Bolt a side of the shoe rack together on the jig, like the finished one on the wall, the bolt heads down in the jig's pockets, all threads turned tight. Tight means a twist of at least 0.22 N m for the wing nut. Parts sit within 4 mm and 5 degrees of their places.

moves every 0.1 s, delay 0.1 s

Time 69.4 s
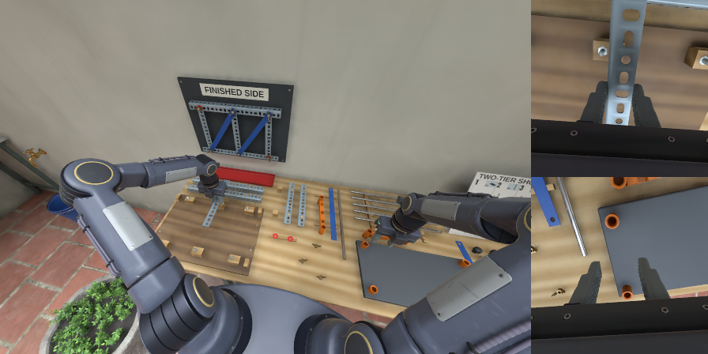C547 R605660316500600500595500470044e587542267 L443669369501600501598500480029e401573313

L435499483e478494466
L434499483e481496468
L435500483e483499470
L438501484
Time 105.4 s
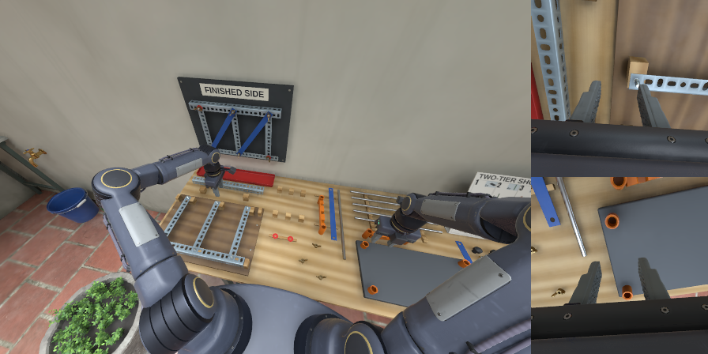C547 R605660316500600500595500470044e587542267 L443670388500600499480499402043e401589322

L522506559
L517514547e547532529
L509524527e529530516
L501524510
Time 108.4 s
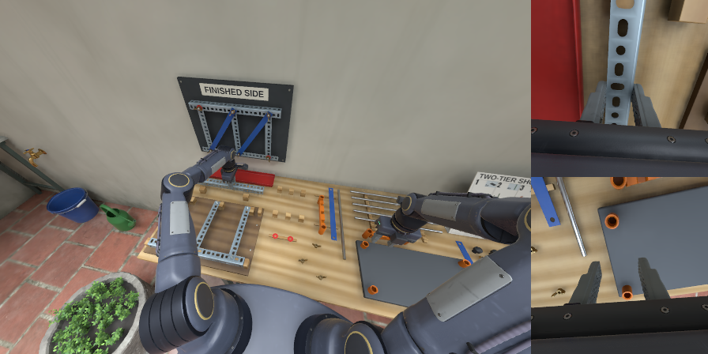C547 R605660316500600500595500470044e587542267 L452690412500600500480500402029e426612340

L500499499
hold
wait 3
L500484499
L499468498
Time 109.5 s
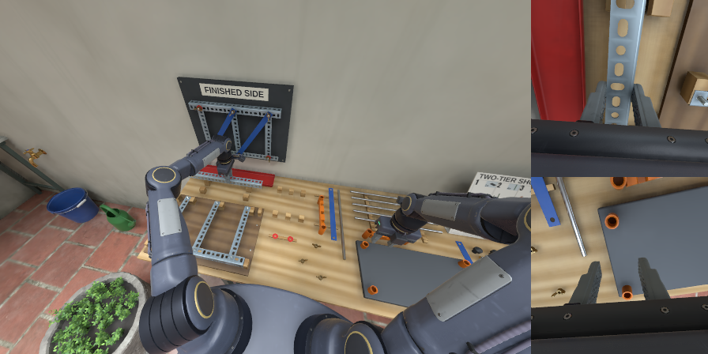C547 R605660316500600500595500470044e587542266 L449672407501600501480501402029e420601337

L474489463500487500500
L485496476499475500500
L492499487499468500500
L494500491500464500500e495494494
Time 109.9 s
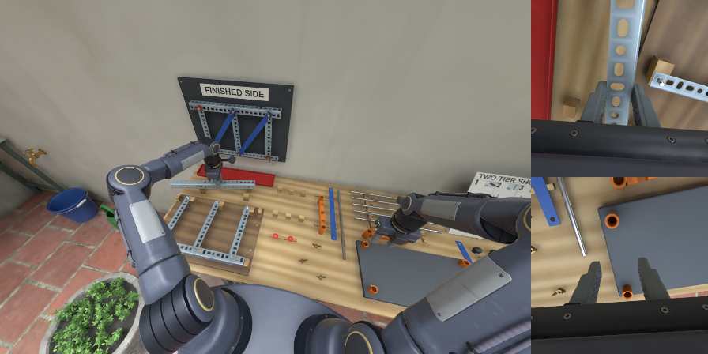C547 R605660316500600500595500470044e587542267 L440668395501600500505500400029e406591327

L494498491500463500500
L495499491500463500500
L495498492500464500500
L495499492499464500500e499494496
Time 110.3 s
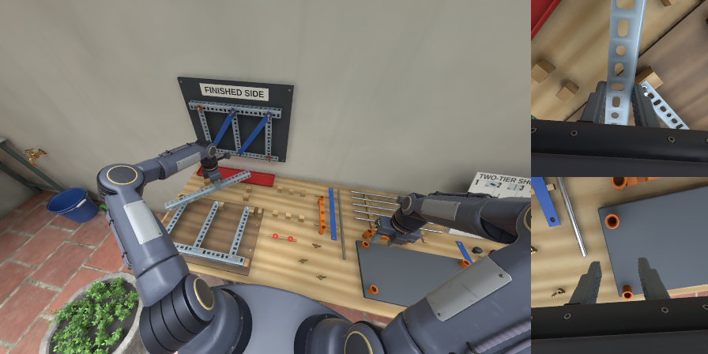C547 R605660316500600500595500470044e587542267 L437668391500600501557500418029e404587324

L495499492499465500500e499494496
L495499492500464500500e499493496
L496498492500464500500e500491496
L495499492499463500500e501491496
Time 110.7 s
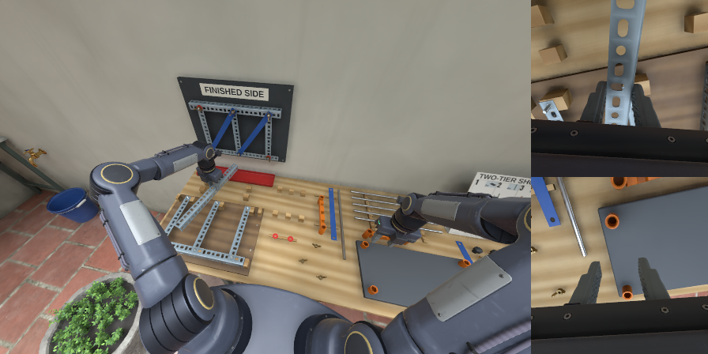C547 R605660316500600500595500470044e587542267 L435668388500600501591500459029e404583321

L496499492499464500500e501492496
L496499492500464501500e501492496
L495499493500464500500
L496500493500464500500
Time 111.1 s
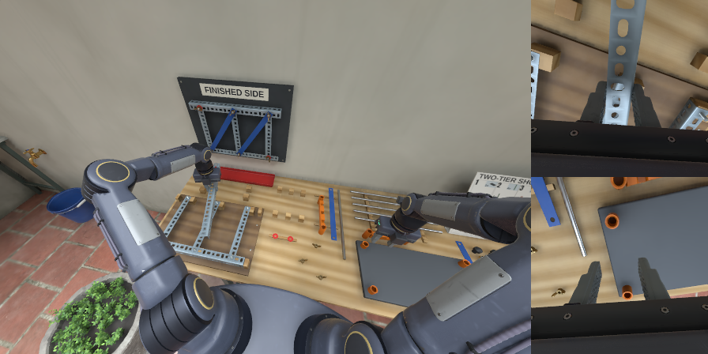C547 R605660316500600500595500470044e587542267 L433668385500600501599500512029e404579319

L496500493500463500500
L497500493500464500500
L496500493500463500500e502494498
L497500494500463499500e502495498
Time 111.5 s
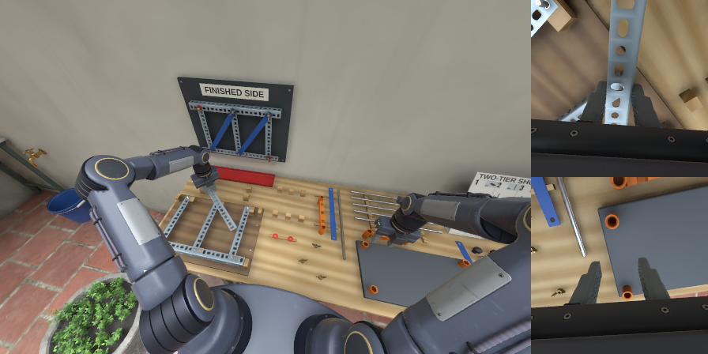C547 R605660316500600500595500470044e587542267 L432669383499600501578500562029e405575318

L496501494500464499500e503495499
L497502494500465500500e504495500
L497508494500471500500e503499502
L498514495500477499500e502504504
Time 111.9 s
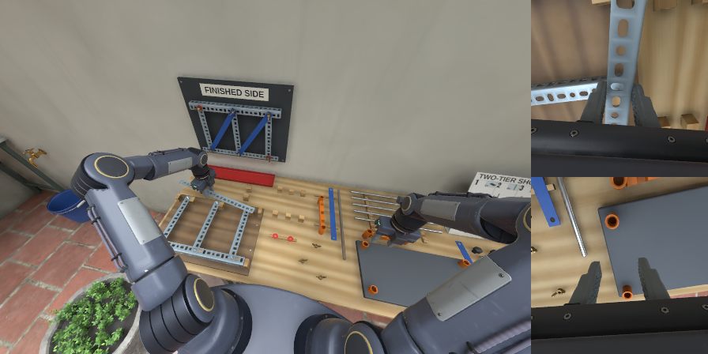C547 R605660316500600500595500470044e587542267 L430671381499600500536500593029e406572317

L499517496500488499500e500508506
L500517498500496500500e500510507
L500511499
hold
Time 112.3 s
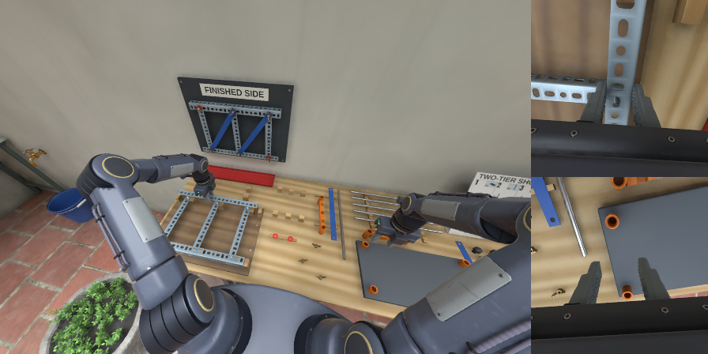C547 R605660316500600500595500470044e587542267 L429677380500600500520500598029e407575319

hold
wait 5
L501498499500499500500
hold
hold
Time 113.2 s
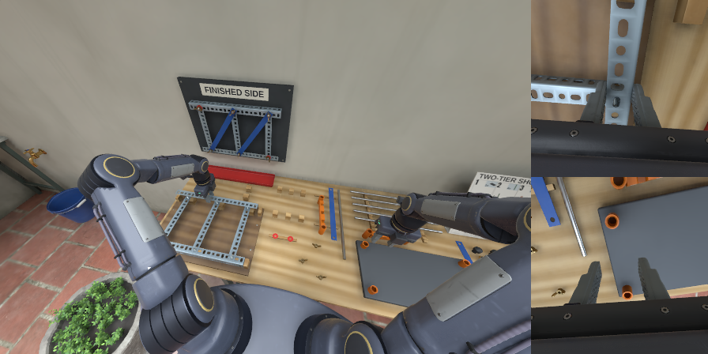C547 R605660316500600500595500470044e587542267 L430678380500600500520500598029e407575319

hold
L500503499
L500507499
L500508500
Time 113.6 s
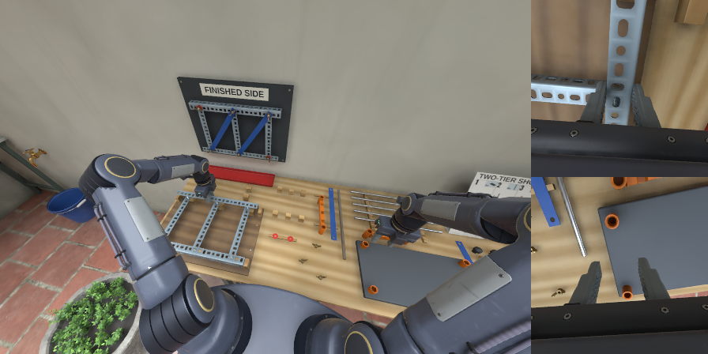C547 R605660316500600500595500470044e587542267 L430680380499600500520500598029e407575320

L500506500
L500505499
L500504499
L500504499
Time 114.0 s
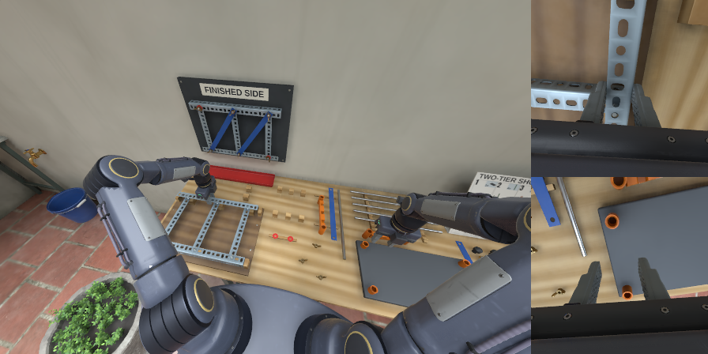C547 R605660316500600500595500470044e587542267 L430682380500600500520500598029e407577321

L500505499
L500505499
L500505499
L500504499
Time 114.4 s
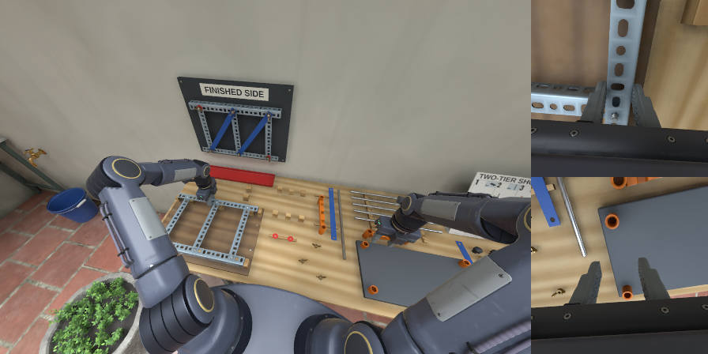C547 R605660316500600500595500470044e587542267 L430685380499600500520500598029e407579322

L500504499
L500502499
hold
hold
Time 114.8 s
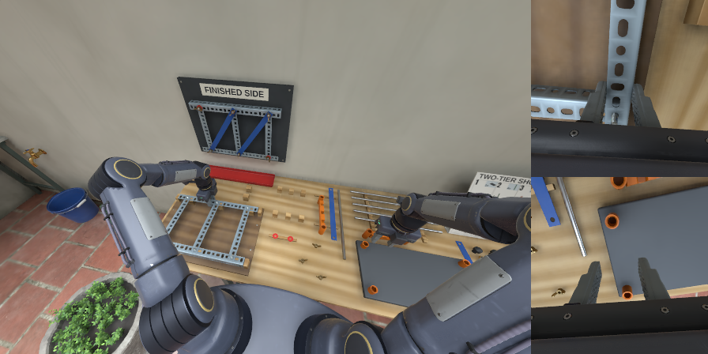C547 R605660316500600500595500470044e587542267 L430687380500600500520500598029e407580322

L500500499500501500514
hold
hold
hold
hold
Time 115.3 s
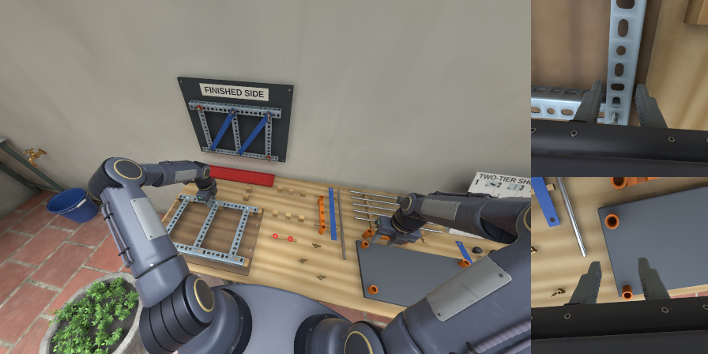C547 R605660316500600500595500470044e587542267 L429687380500600500521500598043e407580322

hold
L500491499
L500477499
L507465496500508500497e499482489
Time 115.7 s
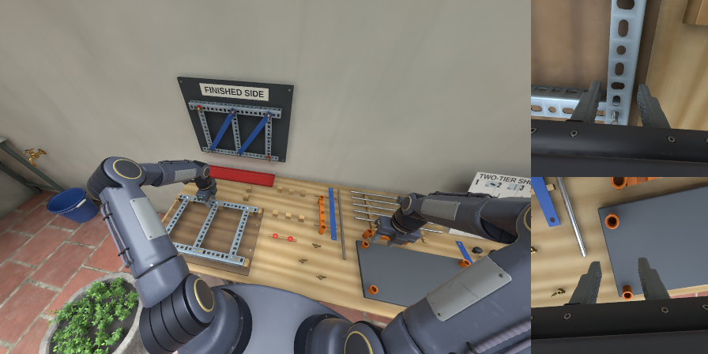C547 R605660316500600500595500470044e587542267 L429685380500600500521500598043e407580322

L519461490500523500500e500480487
L532467483500538500500e503481489
L543481478500547500500e505488495
L549493475500550500500e507496502
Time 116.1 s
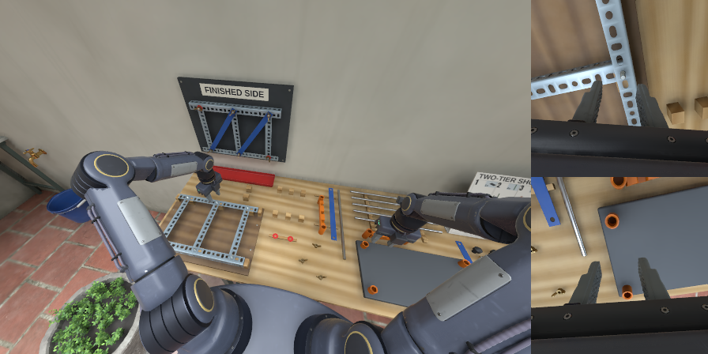C547 R605660316500600500595500470044e587542267 L439671375500600501558500582040e407571317

L551498474500552500500e508500506
L551499473500552500500e510503510
L552500472500553500500e512505513
L552500473500552500500e515507515
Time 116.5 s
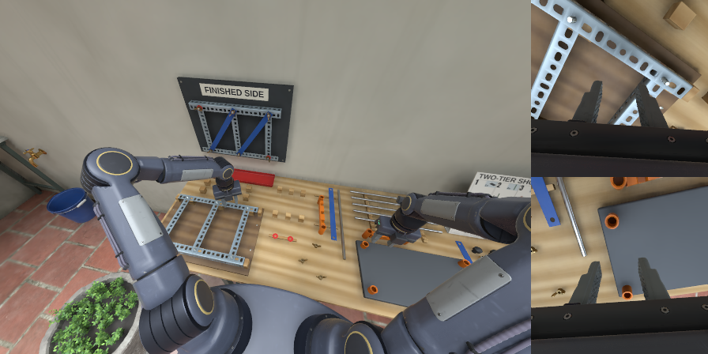C547 R605660316500600500595500470044e587542267 L461670364500600501598500519040e411570319

L552499474500552500500e518509517
L551499474500552500500e521511519
L551499473499552500500e524512520
L551500473500552500500e528514521
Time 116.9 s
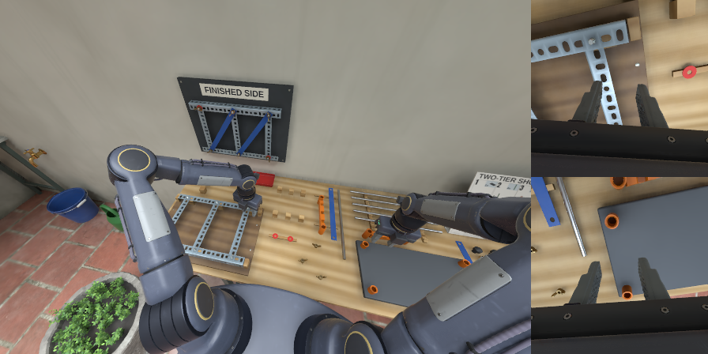C547 R605660316500600500595500470044e587542267 L483670354500600501583500445040e418573326

L552500473500553500500e532515521
L550503474500553500500e535517521
L547509476500553500500e536521520
L534516483500544500500e529522516
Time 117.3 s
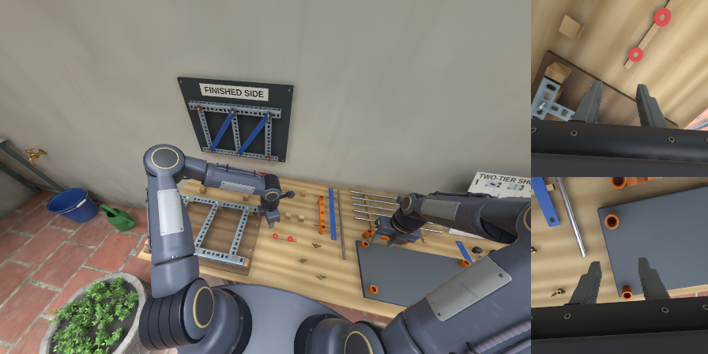C547 R605660316500600500595500470044e586542267 L502671344500600500529500404040e432579334

L517524490500531500500e518522512
L504521496500517499500
L500511498
L500502499500501500500
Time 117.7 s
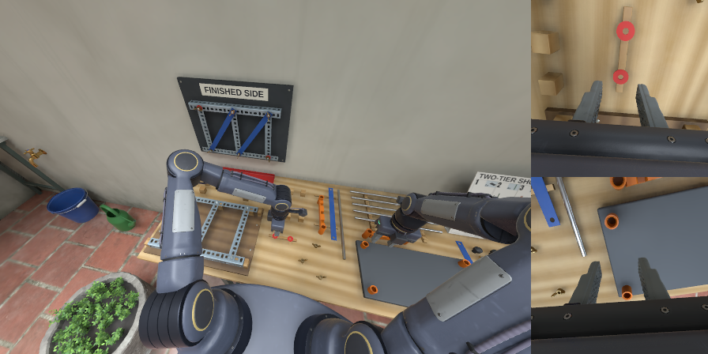C547 R605660316500600500595500470044e586542267 L512680339500600500480500402040e440588340

hold
hold
L494510499
L491521499
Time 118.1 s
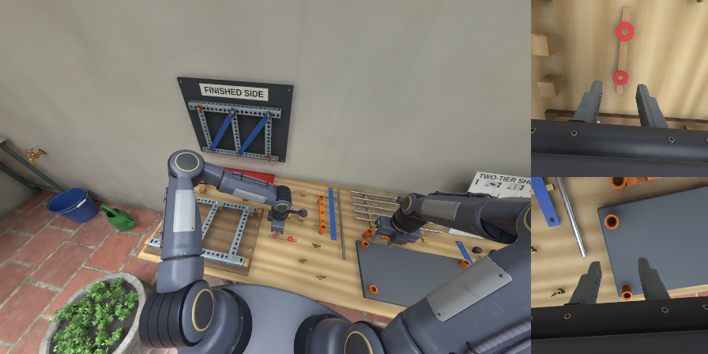C547 R605660316500600500595500470044e586542267 L512680339500600500480500402040e441588340

L493523499
L497519499
L499517499
L499516499e501515504
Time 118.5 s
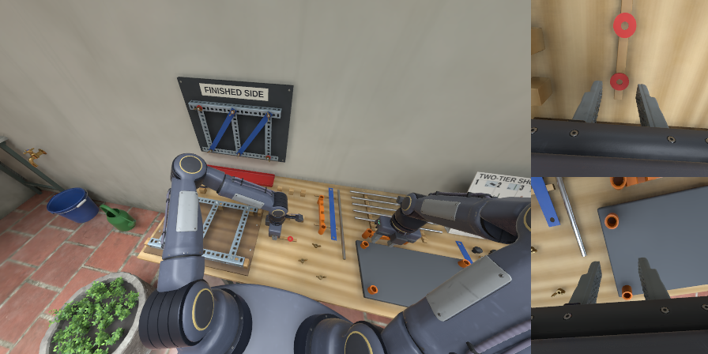C547 R605660316500600500595500470044e586542267 L509690339500600500480500402040e441592341

L499512499e500512503
L499508500
L500504500
hold
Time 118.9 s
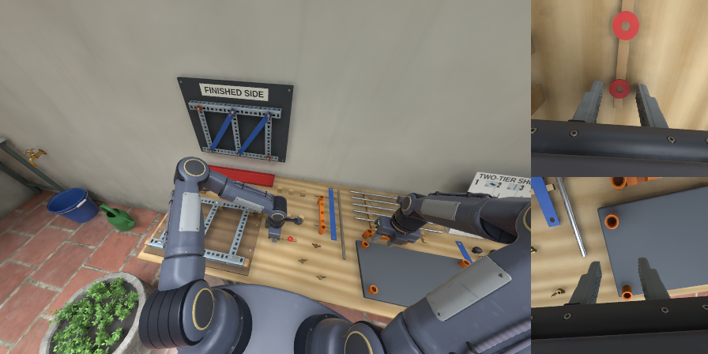C547 R605660316500600500595500470044e586542267 L509695339500600500480500402040e441597342

hold
L500499499500500500460
hold
L499500499
hold
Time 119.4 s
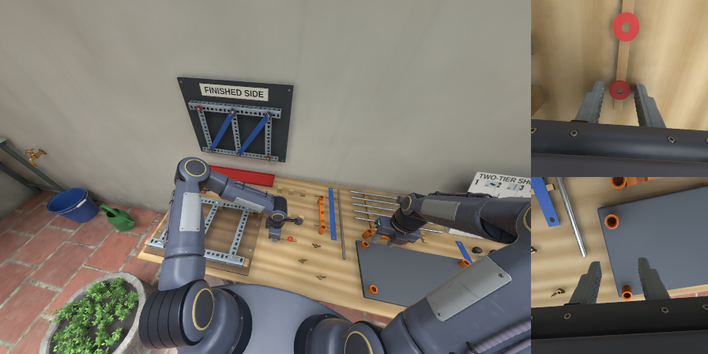C547 R605660316500600500595500470044e586542267 L509695339500600500480500402029e442597342

hold
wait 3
L500486499
L499470500500499500500
L496455501500494500500
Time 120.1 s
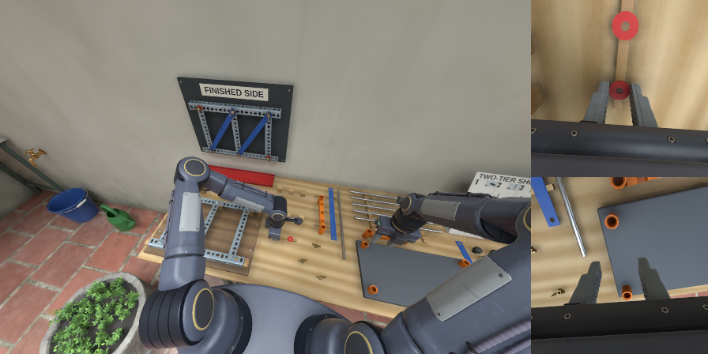C547 R605660316500600500595500470044e586542267 L509693339500600500480500402025e441596342

L489447503500488500500e480468486
L473452510500481500500
L457464517500476500500
L446481522500474500500e455481475
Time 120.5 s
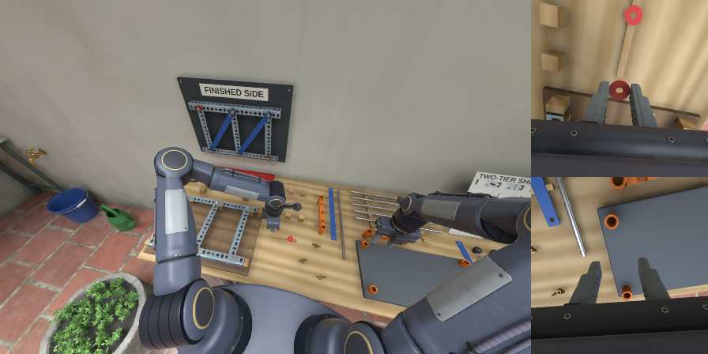C547 R605660316500600500595500470044e586542267 L504673341500600501496501400025e432582336

L441493525500474500500e456489475
L439499526499474500500e461493476
L440500526500474500500e466494476
L439500526500474500500e470495476
